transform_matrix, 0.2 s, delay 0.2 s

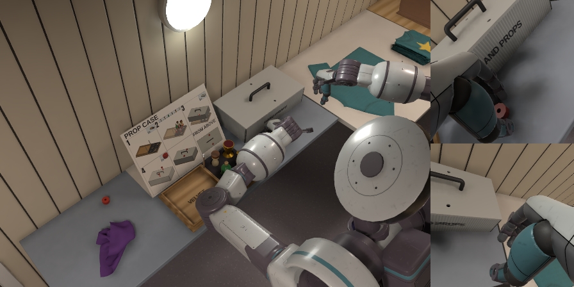R 622 -554 1007, 0 0 -100, 84 -55 0, 44, tips 21 26 154, 30 90 155, 6 90 154. L 668 -347 823, 1 -1 -100, -90 43 -1, 38, tips 21 -28 153, 30 -86 154, 5 -88 154. Base. Camera -4 646 2230, 47 -44 -77, -68 -73 0
right matrix: 0.548 0.837 0.002 0.622 0.837 -0.548 0.003 -0.554 0.003 0.000 -1.000 1.007; gripper: 0.044; thumb: 0.021 0.026 0.154; index: 0.030 0.090 0.155; middle: 0.006 0.090 0.154
left matrix: -0.427 -0.904 0.013 0.668 -0.904 0.427 -0.006 -0.347 0.000 -0.015 -1.000 0.823; gripper: 0.038; thumb: 0.021 -0.028 0.153; index: 0.030 -0.086 0.154; middle: 0.005 -0.088 0.154
base: 0.000 0.000 0.000

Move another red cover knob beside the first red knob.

right thumb: 0.021 0.025 0.154
left matrix: -0.427 -0.904 0.013 0.668 -0.904 0.427 -0.006 -0.345 0.000 -0.015 -1.000 0.901; gripper: 0.046; thumb: 0.021 -0.025 0.153; index: 0.030 -0.091 0.154; middle: 0.005 -0.091 0.154
